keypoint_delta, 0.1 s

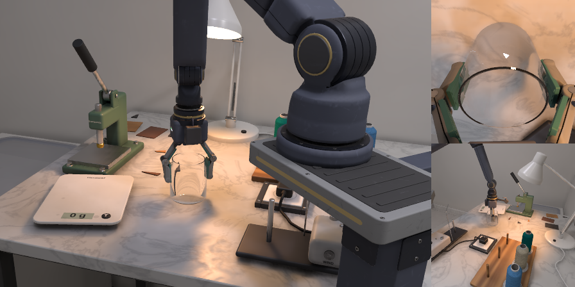R -45 453 986, 0 100 0, 96 0 27, 78. Camera 504, 1 36 93, 100 -3 0

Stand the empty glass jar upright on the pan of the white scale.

R499495500518500505480501494
